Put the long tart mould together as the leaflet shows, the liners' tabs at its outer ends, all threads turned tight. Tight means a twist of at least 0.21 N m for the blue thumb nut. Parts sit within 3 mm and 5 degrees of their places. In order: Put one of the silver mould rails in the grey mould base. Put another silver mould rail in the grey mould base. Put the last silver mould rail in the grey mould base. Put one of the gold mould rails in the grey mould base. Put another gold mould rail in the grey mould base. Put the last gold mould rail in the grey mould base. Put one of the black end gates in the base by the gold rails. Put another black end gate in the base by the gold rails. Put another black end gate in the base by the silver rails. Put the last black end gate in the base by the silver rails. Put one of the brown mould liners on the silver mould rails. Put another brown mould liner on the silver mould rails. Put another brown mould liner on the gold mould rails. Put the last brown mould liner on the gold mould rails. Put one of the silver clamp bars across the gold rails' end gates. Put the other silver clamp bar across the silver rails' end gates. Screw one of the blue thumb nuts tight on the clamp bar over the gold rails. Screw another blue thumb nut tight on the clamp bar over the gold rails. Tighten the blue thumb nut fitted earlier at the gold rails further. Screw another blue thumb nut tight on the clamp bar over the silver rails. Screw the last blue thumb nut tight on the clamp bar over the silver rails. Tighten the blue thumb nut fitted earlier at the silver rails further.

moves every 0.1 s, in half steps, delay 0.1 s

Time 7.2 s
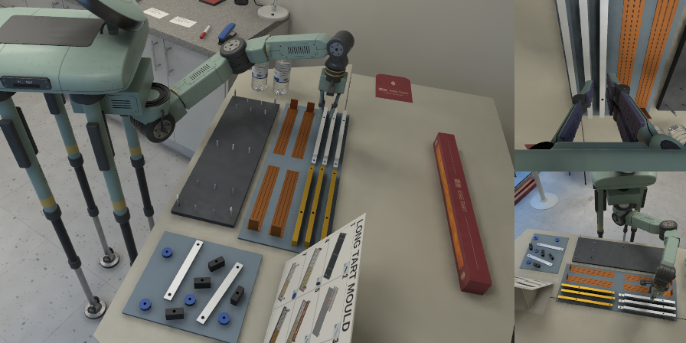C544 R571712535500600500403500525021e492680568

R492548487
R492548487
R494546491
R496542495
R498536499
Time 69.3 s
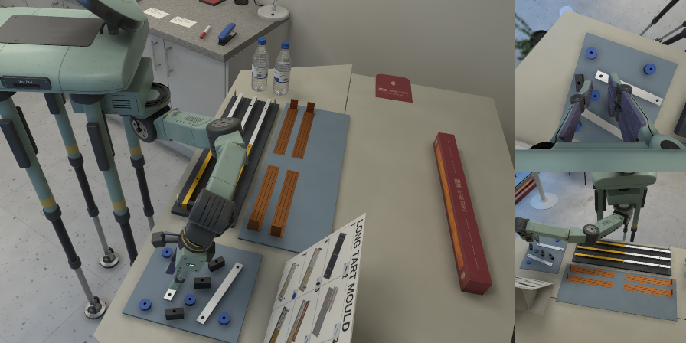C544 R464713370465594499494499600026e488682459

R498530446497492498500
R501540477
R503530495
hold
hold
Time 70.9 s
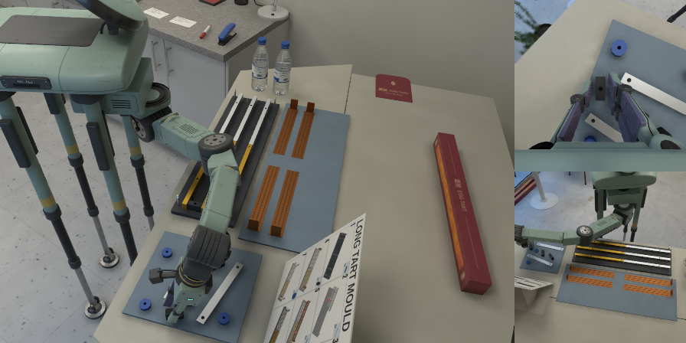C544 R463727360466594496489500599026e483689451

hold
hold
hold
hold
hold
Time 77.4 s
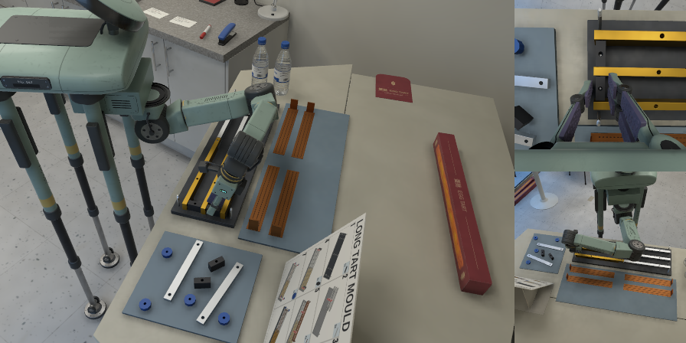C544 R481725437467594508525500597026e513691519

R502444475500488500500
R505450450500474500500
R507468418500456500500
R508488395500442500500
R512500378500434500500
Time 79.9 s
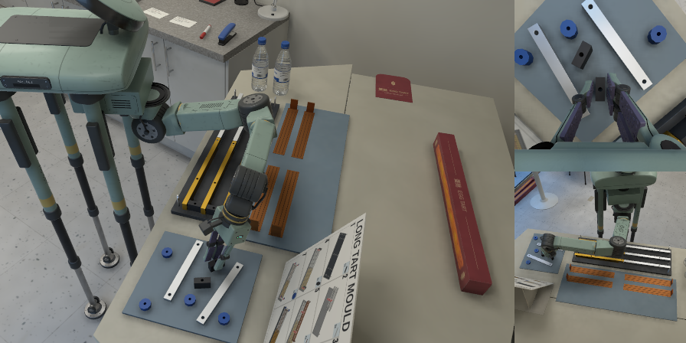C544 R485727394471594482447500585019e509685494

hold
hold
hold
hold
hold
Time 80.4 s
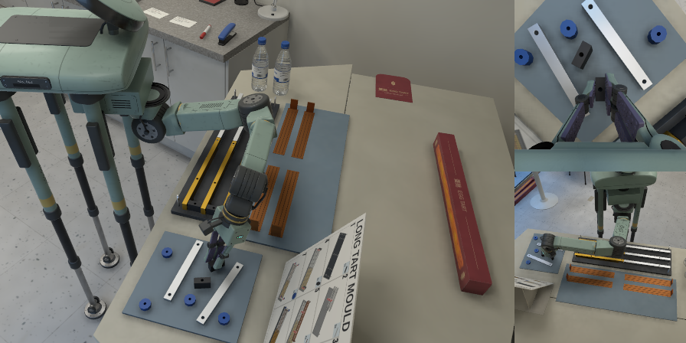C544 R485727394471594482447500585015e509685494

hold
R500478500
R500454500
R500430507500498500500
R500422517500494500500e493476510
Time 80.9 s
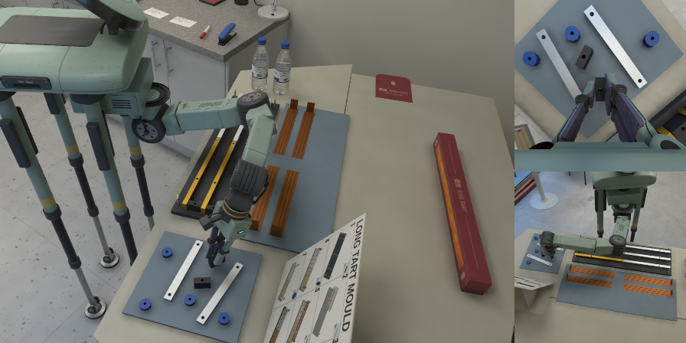C544 R485721395471594482447500585015e508683494

R506440545500484500500e506490541
R509462576501472498500e513492581
R511484602501464498500e518508609
R511496616503458499500e514516623
R513502624504454501500e500506635
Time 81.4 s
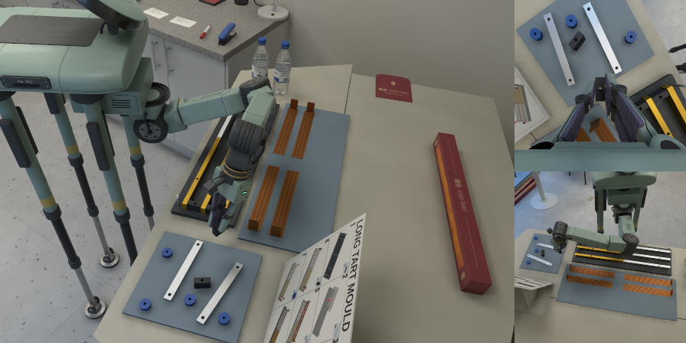C544 R487709413478594476429501570015e510680509

R514500630504454501500e484496641
R512500629504454501500
R512502629504454501500
R513502627504454501500
R513500627504454501500
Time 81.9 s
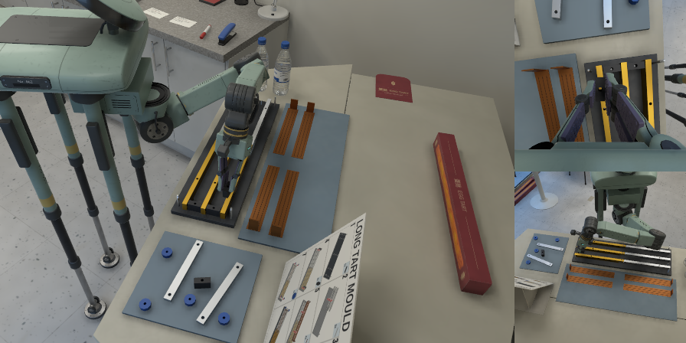C544 R491709447490595470406501534015e504681547

R512500629504454501500
R514502630503454502500
R514502630503452502500
R513502627504454501500e391510600
R513502632506452502500
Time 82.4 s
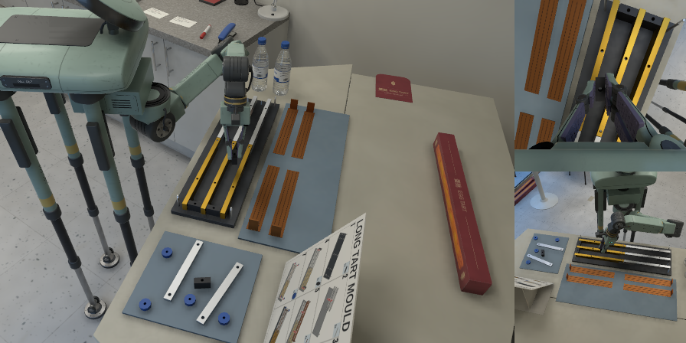C544 R494709481503595470400500492015e484685579

R513500632505452503500
R514500630503452502500
R514500630503454502500
R513500632503452502500e382516543
R514500630503454502500e372494529
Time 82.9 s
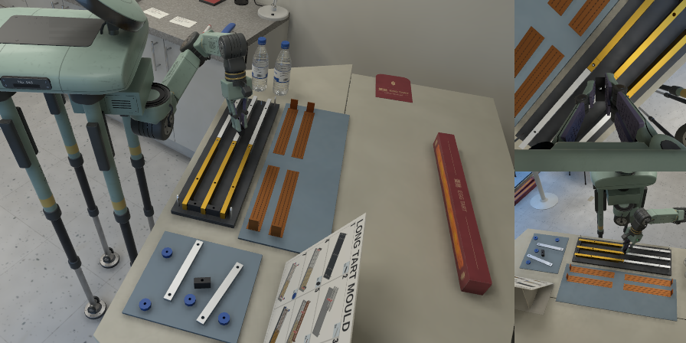C544 R497709515513596476413499450015e454692599

R514502630504452501500e371484516
R513500627504454501500e393492508
R513500632503452502500e397480496
R512500629503454502500e409474489
R512500629503454502500e430482489
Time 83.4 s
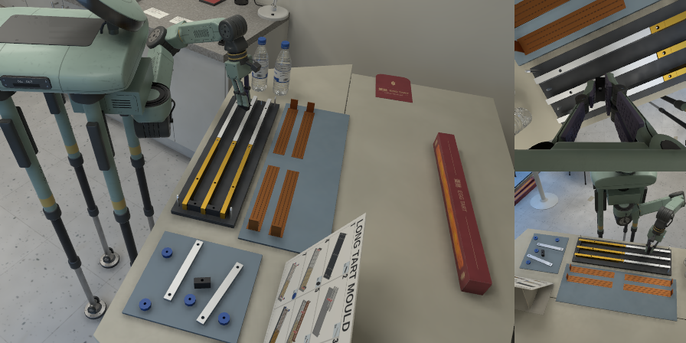C544 R501709550520597485443499418015e423690603

R512502619503456502500
R512508604503462502500
R509516586502468501500
R507530551503480499500
R502538518
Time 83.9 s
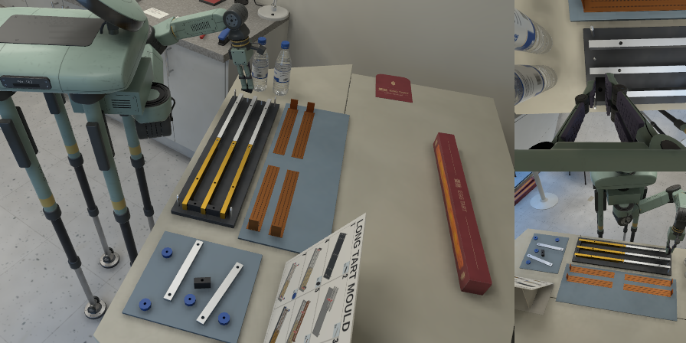C544 R503712578521597493474499403015e411688602

R501528503
hold
hold
hold
R501502498
R503504499
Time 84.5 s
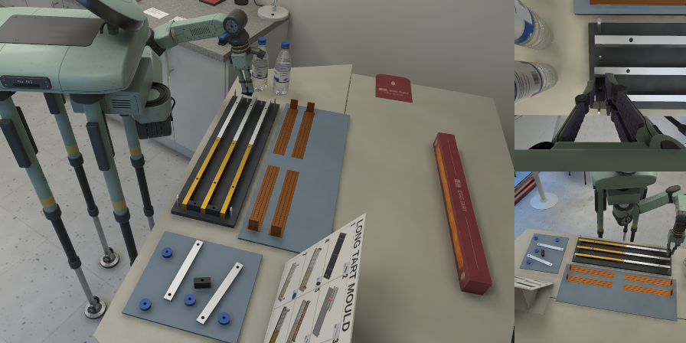C544 R504716579522597495475500403015e409691602

R504508501
R503510499
R501508498
R503504499
R503502499498500496500
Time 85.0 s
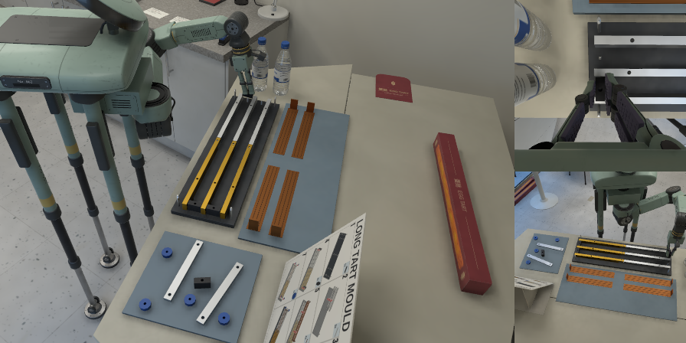C544 R504718578522597495475500403015e409692602

R500502500497500491500
R496504502496500485500
R496504502496500485500
R497504501496500488500
R497504501
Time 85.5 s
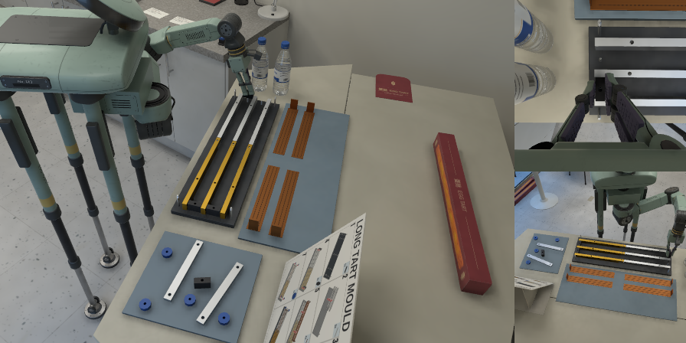C544 R504719579531595492475500403015e405697603

R498506499
R500508500
R499508502
R499508502
R498508499
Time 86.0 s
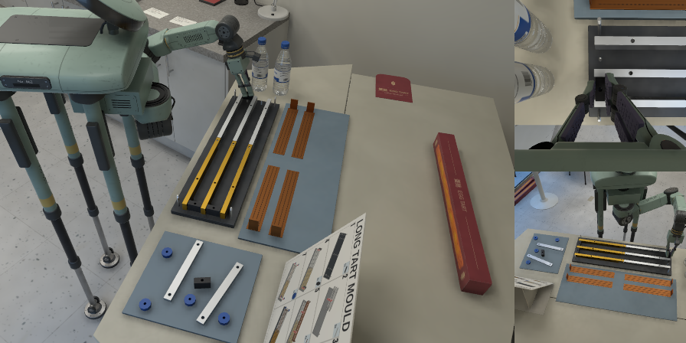C544 R503721579533594491475500403015e403700603

R498510499
R500510500
R500510500
R500510500
R500508500
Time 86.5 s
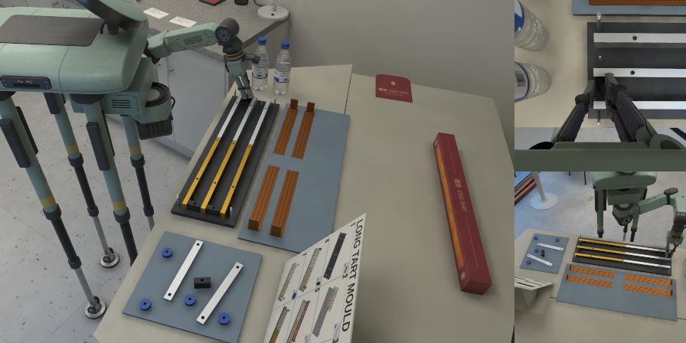C544 R503724579533594491475500403015e402702603

R500506500
hold
hold
R500502500500500500511
hold
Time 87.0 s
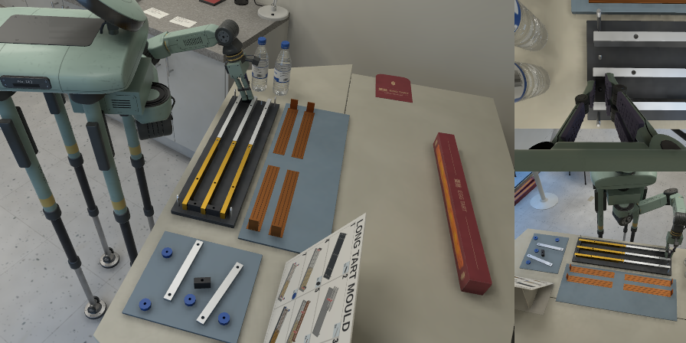C544 R503725579533594491475500403015e402702603

hold
hold
hold
hold
R501478498
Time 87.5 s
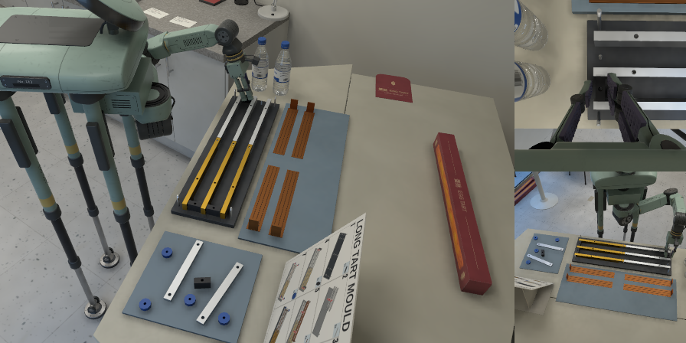C544 R503725579533594491475500403025e402703603

R501456496
R497446476
R495448451500498500500
R490468418500496500500
R487488395500494500500
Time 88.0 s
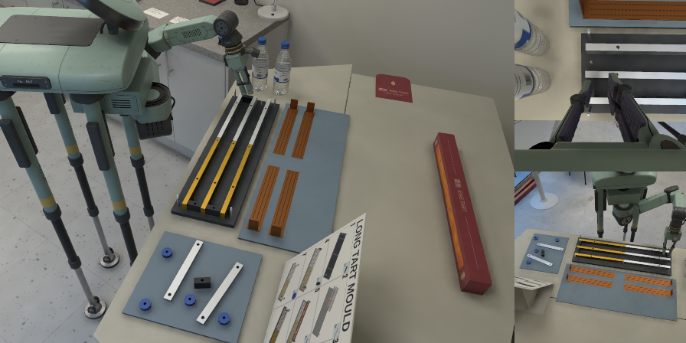C544 R503713571533594492476500403026e404696602

R484498378500494500500
R484500371500494500500
R484502366497494501500
R483502368497494501500
R482500370497494501500e589454490
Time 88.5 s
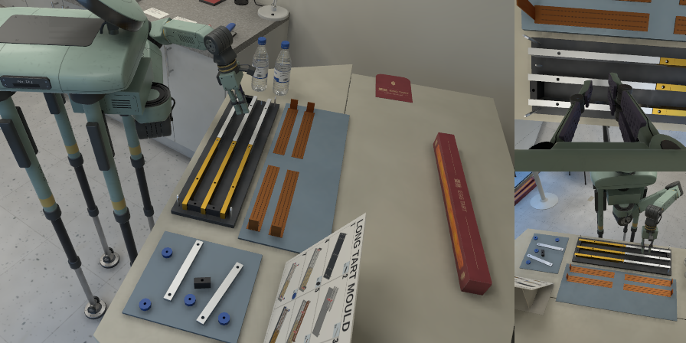C544 R498713538534594494482501402026e411681599

R483500368497494501500e636480498
R485502369497496501500e667488485
R485502369497496501500e679482459
R482500365498494499500e687474431
R483500368500494500500e679472403
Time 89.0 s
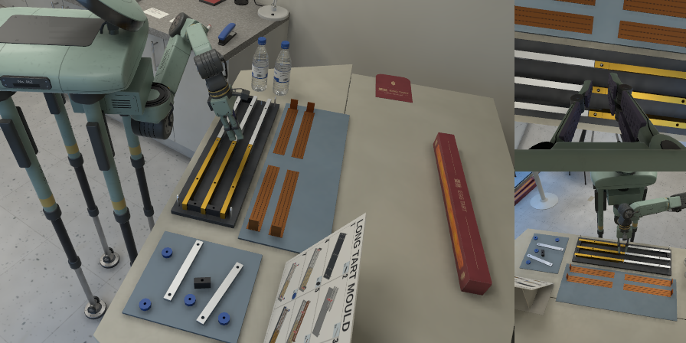C544 R494713503534594496487500401026e446672594

R484500366499494502500e669476378
R483500368497494501500e653486359
R483498368498494499500e638500345
R482498370498494499500e617514333
R481500367498494499500e584506332
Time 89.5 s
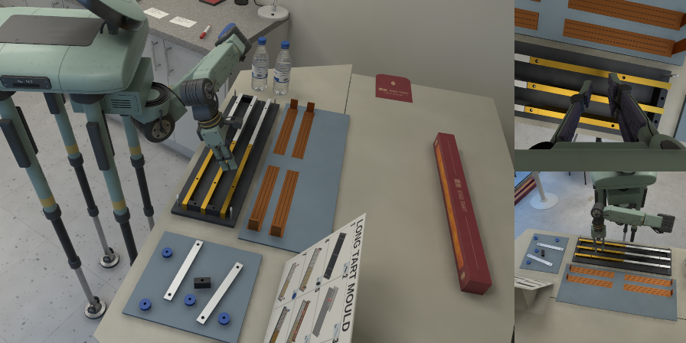C544 R489713468534594498494501400026e489666560

R482502365498496499500e558504336
R482500365498496499500e530496344
R483500368497494501500e520512349
R483500368497494501500e504512358
R485502369498496499500e486502367
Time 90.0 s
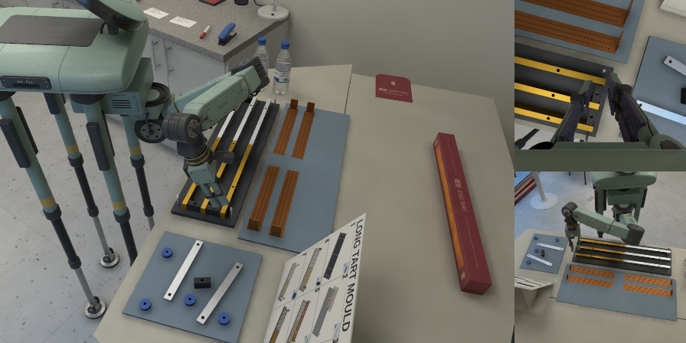C544 R484713432534594501500501400026e504667516

R485500369498496499500e471496374
R484500371497494501500e464500382
R486500370496494499500e457506384
R487502373497496498500
R488506388498496499500
